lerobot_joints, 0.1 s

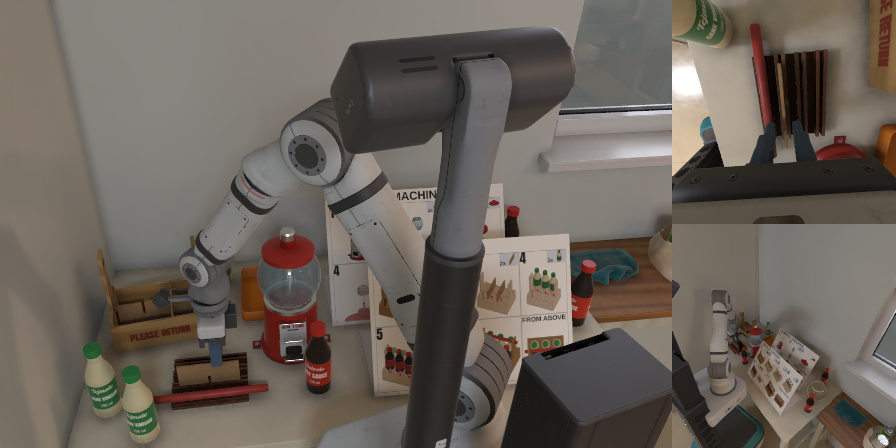R joints -40 31 115 1 34 -38, 423 308 93, 0 1 -100, 98 -22 0, 22. Torso joints 466. Base. Camera -440 413 943, 78 -32 -54, -37 -93 1
{"j1.pos": -40.1, "j2.pos": 30.6, "j3.pos": 115.3, "j4.pos": 0.5, "j5.pos": 33.7, "j6.pos": -37.6, "grip.pos": 20, "t1.pos": 466.0, "forward.pos": 0.0, "left.pos": 0.0, "turn_left.pos": 0.0}

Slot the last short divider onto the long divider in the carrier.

{"j1.pos": -39.9, "j2.pos": 33.2, "j3.pos": 115.6, "j4.pos": 0.6, "j5.pos": 30.8, "j6.pos": -37.8, "grip.pos": 20, "t1.pos": 465.9, "forward.pos": -0.2, "left.pos": 0.0, "turn_left.pos": 0.0}
